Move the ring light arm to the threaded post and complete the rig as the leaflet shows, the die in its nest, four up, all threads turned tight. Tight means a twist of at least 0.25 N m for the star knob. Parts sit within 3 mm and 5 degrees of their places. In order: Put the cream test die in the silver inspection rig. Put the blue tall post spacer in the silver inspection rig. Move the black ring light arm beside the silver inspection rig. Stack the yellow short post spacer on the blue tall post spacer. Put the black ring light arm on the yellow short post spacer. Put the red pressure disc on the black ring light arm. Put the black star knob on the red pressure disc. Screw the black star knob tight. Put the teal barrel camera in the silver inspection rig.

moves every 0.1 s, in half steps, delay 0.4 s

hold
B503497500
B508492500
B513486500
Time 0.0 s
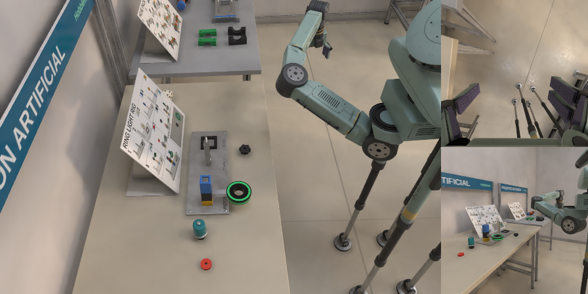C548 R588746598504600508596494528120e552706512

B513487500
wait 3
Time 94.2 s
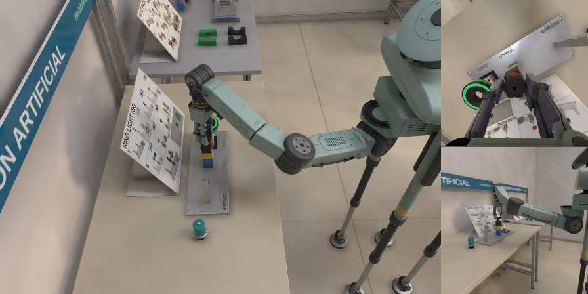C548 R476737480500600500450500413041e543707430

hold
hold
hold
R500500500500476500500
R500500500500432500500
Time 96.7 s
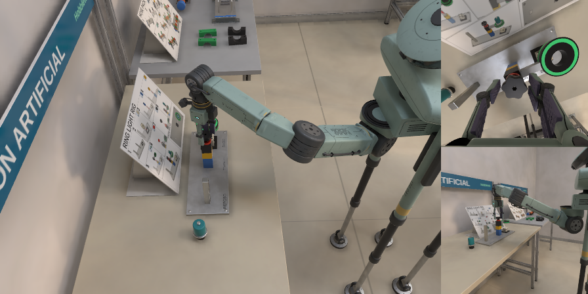C548 R475737480500600500523500597054e549695430

R498502501502388499500
R500500500500386500500e497504499
R503498501500386500500
R500500500502386499500
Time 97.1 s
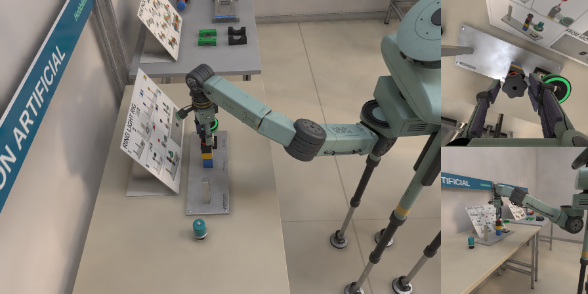C548 R475737480500600500446499584054e549694430

R499500498500410500500e501496502
R500500500500456500500
hold
hold
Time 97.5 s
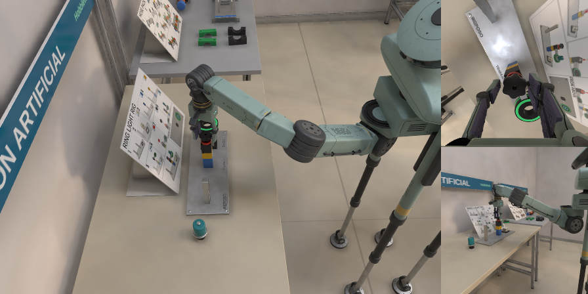C548 R475737480499600501402499519054e549693430

R500500500500500500460
R500500500500500500460
R500500500500500500460
R500500500500500500460
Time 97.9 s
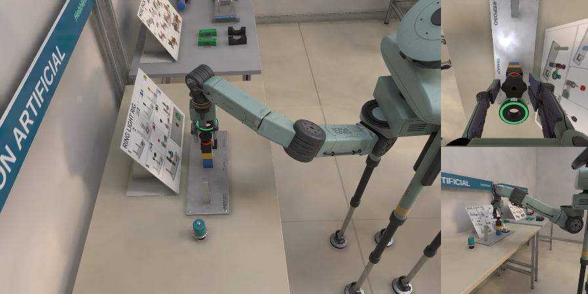C548 R475737480499600500400499499054e549694430

R498500501500500500460
R498500501500500500490
R498500501500500500490
R498500501500500500490
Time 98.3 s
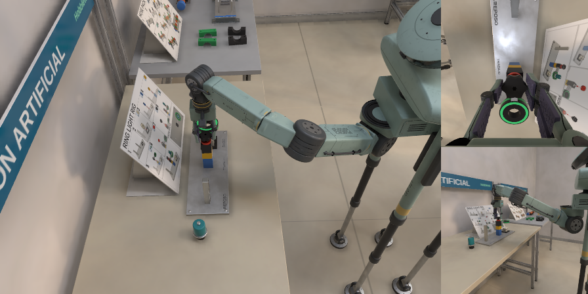C548 R476737480500600500400500499042e549694430

R498500501500524500500
R498500501500566500500
R498500501500598500500
R498500501500612500500
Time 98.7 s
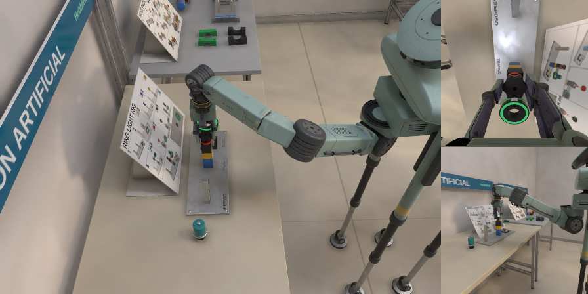C548 R476737480500600500400500499041e549694430

R498500501500614500500
R498500501499614503500
R498500501499612503500
R498500501500612500500
